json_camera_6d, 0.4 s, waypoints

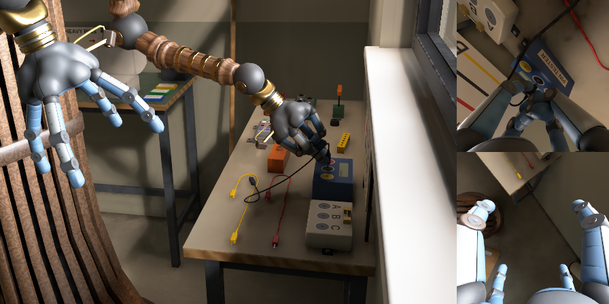R -221 -12 858, 38 84 40, -7 45 -89, 195, tips 0 -110 179, 109 0 179, 0 109 179, -109 0 179. L 252 9 1341, 71 70 9, -68 63 38, 0, tips 0 -21 143, 14 3 180, 0 23 111, -13 1 179. Camera 1507, -4 -91 -40
{"right": {"position": [-0.221, -0.012, 0.858], "rotation": [0.923, -0.308, -0.230, -0.070, 0.454, -0.888], "gripper": 0.195, "thumb": [0.000, -0.110, 0.179], "index": [0.109, 0.000, 0.179], "middle": [0.000, 0.109, 0.179], "ring": [-0.109, 0.000, 0.179]}, "left": {"position": [0.252, 0.009, 1.341], "rotation": [-0.212, 0.332, -0.919, -0.676, 0.630, 0.384], "gripper": 0.000, "thumb": [0.000, -0.021, 0.143], "index": [0.014, 0.003, 0.180], "middle": [0.000, 0.023, 0.111], "ring": [-0.013, 0.001, 0.179]}}

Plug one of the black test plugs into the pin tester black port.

{"right": {"position": [-0.221, -0.012, 0.858], "rotation": [0.923, -0.308, -0.230, -0.070, 0.454, -0.888], "gripper": 0.195, "thumb": [0.000, -0.110, 0.179], "index": [0.109, 0.000, 0.179], "middle": [0.000, 0.109, 0.179], "ring": [-0.109, 0.000, 0.179]}, "left": {"position": [0.255, 0.014, 1.344], "rotation": [-0.214, 0.323, -0.922, -0.676, 0.632, 0.378], "gripper": 0.000, "thumb": [0.000, -0.034, 0.122], "index": [0.002, 0.002, 0.173], "middle": [0.000, 0.026, 0.113], "ring": [0.000, 0.001, 0.172]}}
